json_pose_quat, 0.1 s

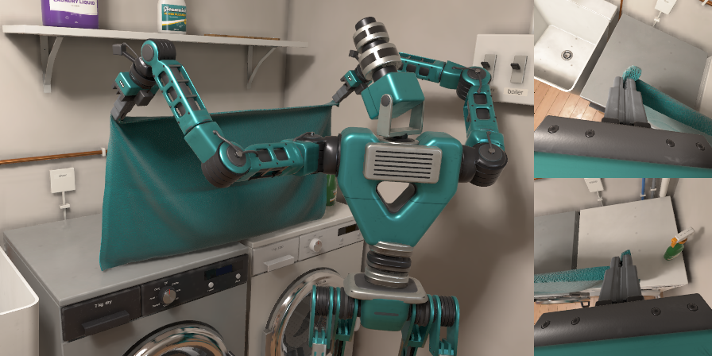R 500 137 471, 48 56 -68, 76 -65 -1, 3. L -49 707 456, 34 60 -72, 87 -50 0, 4. Camera -1232 241 627, 96 7 -26, 9 -100 4
{"right": {"position": [0.500, 0.137, 0.471], "rotation": [0.170, -0.833, -0.380, -0.365], "gripper": 0.003}, "left": {"position": [-0.049, 0.707, 0.456], "rotation": [0.188, -0.803, -0.465, -0.322], "gripper": 0.004}}

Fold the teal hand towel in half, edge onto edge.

{"right": {"position": [0.494, 0.128, 0.498], "rotation": [0.166, -0.833, -0.381, -0.364], "gripper": 0.002}, "left": {"position": [-0.057, 0.699, 0.483], "rotation": [0.190, -0.799, -0.469, -0.325], "gripper": 0.002}}
